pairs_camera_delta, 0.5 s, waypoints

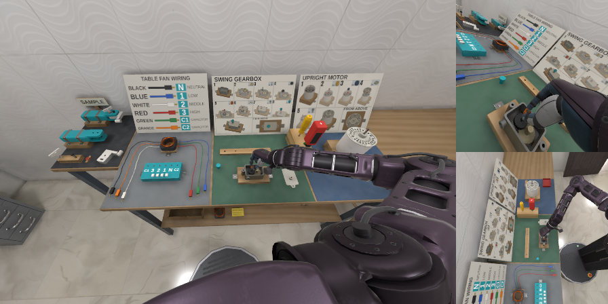R 104 58 638, -27 62 74, -42 -77 48, 2, tips 13 29 105, 13 49 106, 5 37 57, -8 35 50, -18 34 45. Base. Head -17 52. Camera 1450, 0 -61 -79

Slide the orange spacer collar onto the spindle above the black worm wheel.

position x=+0 y=+8 z=+11 grip=-1 thumb thumb_x=+0 thumb_y=+7 thumb_z=-2 index index_x=+1 index_y=-7 index_z=-2 middle middle_x=+0 middle_y=+0 middle_z=+0 ring ring_x=+0 ring_y=+0 ring_z=+0 little little_x=+0 little_y=+0 little_z=+0 | base forward=+0 left=+0 turn_left=+0.0
